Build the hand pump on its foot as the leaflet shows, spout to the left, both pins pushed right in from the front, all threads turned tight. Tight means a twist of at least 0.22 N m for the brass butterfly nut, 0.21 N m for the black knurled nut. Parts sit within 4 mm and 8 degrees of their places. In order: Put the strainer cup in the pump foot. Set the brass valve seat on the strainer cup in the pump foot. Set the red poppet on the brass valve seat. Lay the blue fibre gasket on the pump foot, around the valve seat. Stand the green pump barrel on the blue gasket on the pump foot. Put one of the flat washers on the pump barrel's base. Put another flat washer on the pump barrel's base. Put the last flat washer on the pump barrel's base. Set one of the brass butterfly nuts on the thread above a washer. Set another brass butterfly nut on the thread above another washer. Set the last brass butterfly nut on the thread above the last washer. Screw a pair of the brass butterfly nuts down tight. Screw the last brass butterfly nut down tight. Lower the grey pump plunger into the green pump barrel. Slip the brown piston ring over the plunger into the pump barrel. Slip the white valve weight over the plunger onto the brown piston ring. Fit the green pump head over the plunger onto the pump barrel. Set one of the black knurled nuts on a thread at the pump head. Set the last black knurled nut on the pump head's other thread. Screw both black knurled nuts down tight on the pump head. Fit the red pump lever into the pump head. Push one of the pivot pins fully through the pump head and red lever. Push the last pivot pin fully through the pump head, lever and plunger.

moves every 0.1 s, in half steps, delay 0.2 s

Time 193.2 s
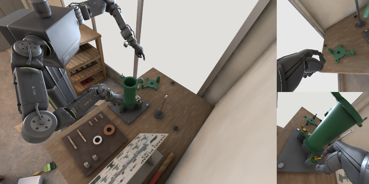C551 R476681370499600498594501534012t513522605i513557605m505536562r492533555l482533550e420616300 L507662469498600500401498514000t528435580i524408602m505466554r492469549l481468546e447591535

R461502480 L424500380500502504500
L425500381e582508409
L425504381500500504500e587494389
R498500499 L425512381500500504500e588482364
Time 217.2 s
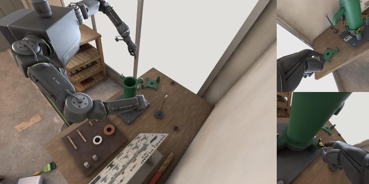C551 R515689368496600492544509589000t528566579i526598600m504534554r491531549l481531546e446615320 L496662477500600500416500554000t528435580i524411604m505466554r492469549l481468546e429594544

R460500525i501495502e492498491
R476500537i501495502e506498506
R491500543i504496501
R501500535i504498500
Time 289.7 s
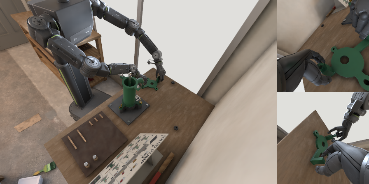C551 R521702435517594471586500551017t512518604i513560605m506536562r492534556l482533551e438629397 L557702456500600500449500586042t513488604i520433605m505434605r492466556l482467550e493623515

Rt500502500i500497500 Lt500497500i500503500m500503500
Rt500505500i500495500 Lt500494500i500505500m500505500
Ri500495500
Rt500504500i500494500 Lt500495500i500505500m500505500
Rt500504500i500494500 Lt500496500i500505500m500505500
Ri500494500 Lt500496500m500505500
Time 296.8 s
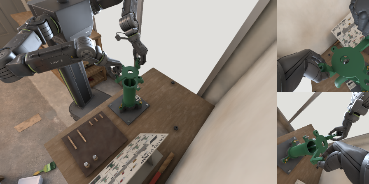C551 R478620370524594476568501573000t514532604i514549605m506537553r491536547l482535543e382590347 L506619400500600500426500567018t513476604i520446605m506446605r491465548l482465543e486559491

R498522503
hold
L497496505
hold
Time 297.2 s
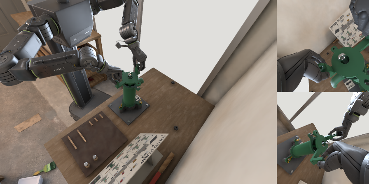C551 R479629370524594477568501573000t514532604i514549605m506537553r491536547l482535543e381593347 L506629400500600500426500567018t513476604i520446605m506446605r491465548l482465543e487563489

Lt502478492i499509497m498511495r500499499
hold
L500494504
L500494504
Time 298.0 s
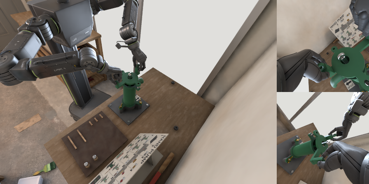C551 R478630370525594476568501573000t514532604i514550605m506537553r491536547l482535543e381593347 L506629400500600500426500567018t513476604i520446605m504446605r491465547l482465543e487563489

R498526503 L500524504
R497526505 L499526506
R495520504 L497520505
R495510504
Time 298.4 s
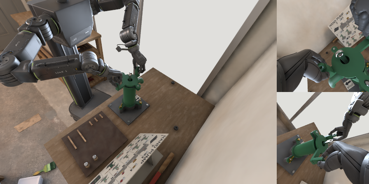C551 R479634370524594476568501573000t514532604i514549605m506537553r491536547l482535543e381594347 L507634400500600500426500567018t513476604i520446605m504446605r491465547l482465543e489567489

hold
hold
hold
R499502502t502515494i502484493 L500502504t501483495i499507498m500508497r500499500
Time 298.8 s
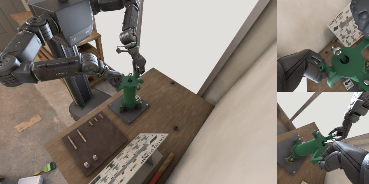C551 R478636370525594476568501573000t513532604i514550605m506537553r491536547l482535543e381595347 L506636400500600500426500567018t513476604i520446605m504446605r491465547l482465543e489569489

Rt501505498i501494498 Lt500494499i500502500m500503499r500499500
R499502502t500499500i500501500 Lt500501500i500499500m500499500r500501500
Ri501501500 Lt500501500i500499500m500499500r500501500
Rt500498500i500501500 L499502502500502500500t500502500i500498500m500498500
Rt500497500i500501500 Lt500502500i500498500m500498500
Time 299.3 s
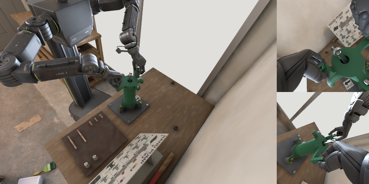C551 R478637370525594476568501573001t513531604i513552605m506537553r491536547l482535543e381595347 L506636400500600500426500567020t513478605i520445605m504445605r492465547l482465543e489569489

Rt500492500i500505500m500500501r500499501l500500501 Lt500505500i500494500m500494500r500500501l500500501
Ri500506500m500499505l501498502 Lt500508500i500493500m500493500l500501503
Ri499504500m500498506r500500504l500499504 Lt500505500m501494500r500501505
Rm500499506r500499503 Lr500501504l501502503
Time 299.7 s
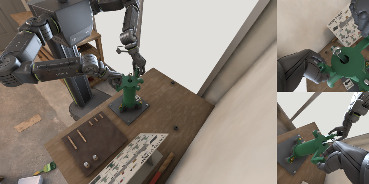C551 R478637370524594476568501573005t513528604i513553605m506537553r491536547l482535543e381596347 L506637400500600500427500568025t513480605i520442605m504442605r492465547l482465543e489569489

Rm499500505r500499506l500500502 Ll501502503
Rl501499504 Lr500500502
Rr500500503 Lr500500502
Rr500500502 Ll500500501
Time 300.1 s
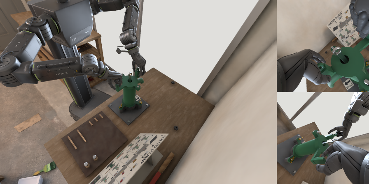C551 R478637370524594476568501573012t513522604i513558605m505536561r491534552l481533546e381596347 L506637400500600500427500568036t513485605i520437605m505436606r492466552l482468548e489569489

Lr500500502
hold
Rr500500501 Lr500500502l500499501
hold
Rt500499501
hold
L500498504
R501498505 L501500505
R500498507 L502500508
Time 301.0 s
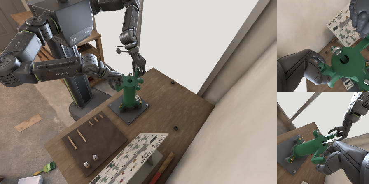C551 R478637370524594476568501573013t513522604i513558605m505536562r491534556l482532550e381596347 L506637400500600500427500568036t513485605i520437605m505436606r492466556l482467550e489569489

hold
hold
hold
L499498502
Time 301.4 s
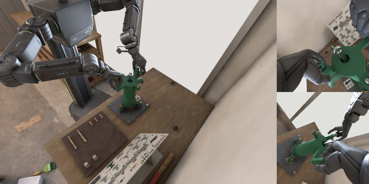C551 R479637371524594476568501573013t513521605i513558605m505536562r491534556l482532550e381596347 L507637400500600500427500568036t513485605i520437605m505436606r492466556l482467550e490570489

hold
R499490502 L499488502
R501470503 L498470503
R500452504 L498450503
R498440503 L498440503
R496438500 L503442511500498500500
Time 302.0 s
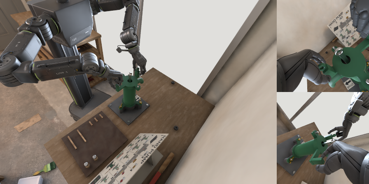C551 R479635371525594476568501573013t513521605i513558605m505536562r491534556l482532550e381595347 L507634400500600500427500568036t513485605i520437605m505436606r492466556l482467550e489569490

R490442490503500502500 L511454525500494500500e498478520
R478452466506500506500 L526478547500488500500e503482534
R461472436511500513500e476490498 L543510573500482500500e514494552
R449496413515498518500e470496499 L557536593500478500500e521508563
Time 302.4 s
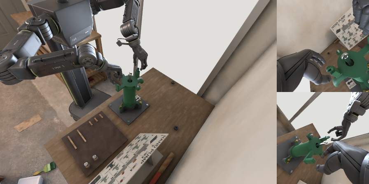C551 R478625370524594477568500573013t513521605i513558605m505536562r491534556l482532550e381593347 L508626402500600500425500567036t513485605i520437605m505436606r492466556l482467550e489565492

R441524402519498520500 L565550604500474500500e525516570
R443550403520498521500 L565554607500474500500e522520570
R446572409519498523500 L565556607500472500500e519524567
R452580419519498523500 L565556607500474500500e517526567
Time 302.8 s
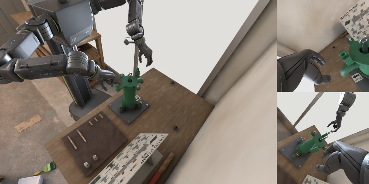C551 R469625355515598486567500574013t513521605i513558605m505536562r491534556l482532550e376592347 L518631417500600500417500556036t513485605i520437605m505436606r492466556l482467550e492565502

R458580432516498521500 L565558607500474500500e514528564
R467564449513500517500 L565554604500474500500e514536564
R480540470 L559550598500476500500e513548561
R490516490502500504500 L546540580500480500500e510544550
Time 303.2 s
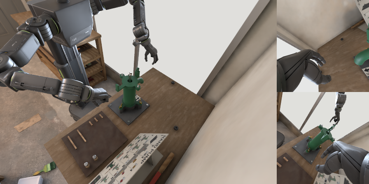C551 R461638342503600498566500575013t513521605i513558605m505536562r491534556l482532550e376595347 L529641434500600499410500543036t513485605i520437605m505436606r492466556l482467550e495569514

L527524550
hold
hold
hold
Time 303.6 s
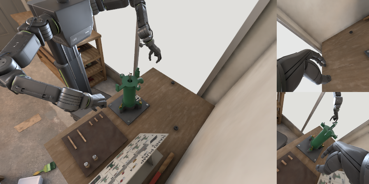C551 R459642339500600500566500575013t513521605i513558605m505536562r491534556l482532550e377597347 L536647446500600499406500534036t513485605i520437605m505436606r492466556l482467550e497575523

hold
R499498502
hold
B502499500
B509494500
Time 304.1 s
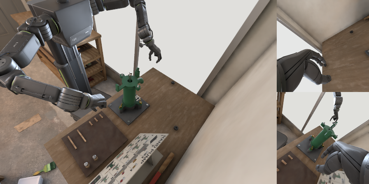C551 R459642339500600500566500575013t513521605i513558605m505536562r491534556l482532550e377597347 L536647446500600500406500533036t513485605i520437605m505436606r492466556l482467550e497575523

B520487500
L502502497 B532479500
L505504491 B540473500
B546469500
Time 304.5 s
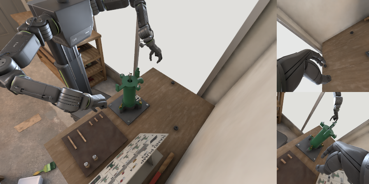C551 R460641338501600499566500575013t513521605i513558605m505536562r491534556l482532550e379597343 L537647445500600499406500533036t513485605i520437605m505436606r492466556l482467550e499575519

B550468499
B550468499
B547469500
B541472500
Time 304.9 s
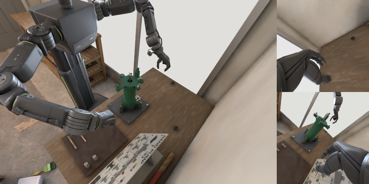C551 R472642318500600500566500575013t513521605i513558605m505536562r491534556l482532550e391597324 L549648425500600500406500533036t513485605i520437605m505436606r492466556l482467550e510575500

B534478500
B524485500
B513492500
hold
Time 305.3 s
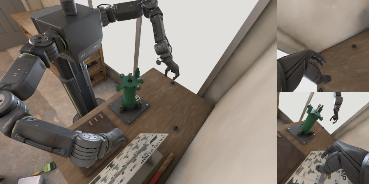C551 R483643297500600500566500575013t513521605i513558605m505536562r491534556l482532550e400597305 L561647404500600500406500534036t513485605i520437605m505436606r492466556l482467550e521575482

hold
hold
hold
hold
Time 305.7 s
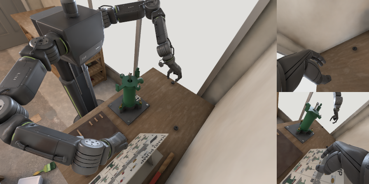C551 R485642295501600500566500575013t513521605i513558605m505536562r491534556l482532550e402596302 L563647402500600499406500534036t513485605i520437605m505436606r492466556l482467550e523575479

hold
hold
hold
hold
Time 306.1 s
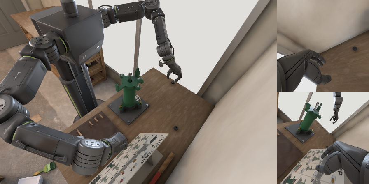C551 R485642294500600500566500575013t513521605i513558605m505536562r491534556l482532550e403597302 L563647401500600500406500534036t513485605i520437605m505436606r492466556l482467550e523575478

hold
hold
hold
L500502507
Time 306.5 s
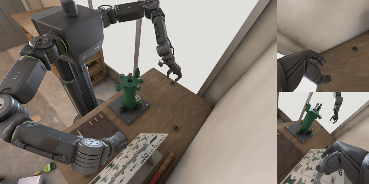C551 R485642294501600500566500575013t513521605i513558605m505536562r491534556l482532550e403597302 L563647401500600499406500534036t513485605i520437605m505436606r492466556l482467550e523575479

L508520526500498500500t500503500i500497500m500497500
L520542549500496500500
L533564570500492500500e505552540
L542576584500490500500t500501500e503558548
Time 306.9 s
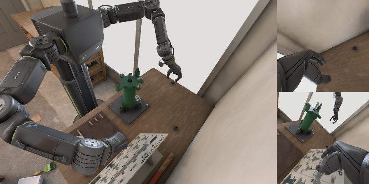C551 R485642294500600500566500575013t513521605i513558605m505536562r491534556l482532550e403597302 L563647401500600500406500534036t513485605i520437605m505436606r492466556l482467550e523576479

L545582590500490500500
L546582593500490500500
L544584592500490500500
Re504500500 L544584592501490498500e491562539
